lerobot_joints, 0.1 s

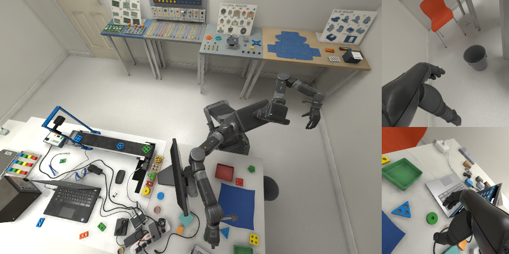R joints -28 115 55 65 90 -67 22, 618 -585 164, 0 0 -100, 91 -42 0, 65, tips 15 7 125, 24 87 125, 6 87 125, -10 40 66, -21 39 59. L joints 105 139 -75 127 123 -68 -39, 247 472 73, 1 0 -100, -91 42 0, 96, tips 15 12 123, 21 -106 124, 4 -106 125, -13 -107 122, -28 -104 102. Torso joints 88. Base. Camera 452 -616 1163, -44 15 -88, 39 92 -3
{"right_j1.pos": -28.1, "right_j2.pos": 115.0, "right_j3.pos": 55.3, "right_j4.pos": 64.6, "right_j5.pos": 90.0, "right_j6.pos": -67.1, "right_j7.pos": 21.6, "right_grip.pos": 67, "right_thumb_x.pos": 14.7, "right_thumb_y.pos": 7.2, "right_thumb_z.pos": 124.5, "right_index_x.pos": 23.7, "right_index_y.pos": 86.6, "right_index_z.pos": 125.2, "right_middle_x.pos": 6.3, "right_middle_y.pos": 87.0, "right_middle_z.pos": 125.1, "right_ring_x.pos": -9.8, "right_ring_y.pos": 40.2, "right_ring_z.pos": 66.2, "right_little_x.pos": -21.3, "right_little_y.pos": 38.7, "right_little_z.pos": 59.4, "left_j1.pos": 105.1, "left_j2.pos": 139.5, "left_j3.pos": -74.7, "left_j4.pos": 126.9, "left_j5.pos": 122.9, "left_j6.pos": -68.1, "left_j7.pos": -39.4, "left_grip.pos": 100, "left_thumb_x.pos": 15.0, "left_thumb_y.pos": 12.0, "left_thumb_z.pos": 123.1, "left_index_x.pos": 21.1, "left_index_y.pos": -105.7, "left_index_z.pos": 124.2, "left_middle_x.pos": 4.0, "left_middle_y.pos": -106.2, "left_middle_z.pos": 125.3, "left_ring_x.pos": -12.5, "left_ring_y.pos": -106.9, "left_ring_z.pos": 121.5, "left_little_x.pos": -28.1, "left_little_y.pos": -104.4, "left_little_z.pos": 102.2, "t1.pos": 87.6, "forward.pos": 0.0, "left.pos": 0.0, "turn_left.pos": 0.0}

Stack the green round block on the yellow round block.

{"right_j1.pos": -36.5, "right_j2.pos": 114.8, "right_j3.pos": 56.5, "right_j4.pos": 59.6, "right_j5.pos": 93.7, "right_j6.pos": -59.1, "right_j7.pos": 15.2, "right_grip.pos": 68, "right_thumb_x.pos": 14.8, "right_thumb_y.pos": 7.2, "right_thumb_z.pos": 124.5, "right_index_x.pos": 23.7, "right_index_y.pos": 86.8, "right_index_z.pos": 125.2, "right_middle_x.pos": 6.3, "right_middle_y.pos": 87.2, "right_middle_z.pos": 125.1, "right_ring_x.pos": -9.8, "right_ring_y.pos": 40.2, "right_ring_z.pos": 66.3, "right_little_x.pos": -20.7, "right_little_y.pos": 38.9, "right_little_z.pos": 59.0, "left_j1.pos": 105.0, "left_j2.pos": 139.4, "left_j3.pos": -74.8, "left_j4.pos": 126.9, "left_j5.pos": 122.7, "left_j6.pos": -68.1, "left_j7.pos": -39.4, "left_grip.pos": 100, "left_thumb_x.pos": 15.0, "left_thumb_y.pos": 12.0, "left_thumb_z.pos": 123.1, "left_index_x.pos": 21.1, "left_index_y.pos": -105.7, "left_index_z.pos": 124.2, "left_middle_x.pos": 4.0, "left_middle_y.pos": -106.2, "left_middle_z.pos": 125.3, "left_ring_x.pos": -12.5, "left_ring_y.pos": -106.9, "left_ring_z.pos": 121.5, "left_little_x.pos": -28.1, "left_little_y.pos": -104.4, "left_little_z.pos": 102.2, "t1.pos": 88.0, "forward.pos": 0.0, "left.pos": 0.0, "turn_left.pos": 0.0}
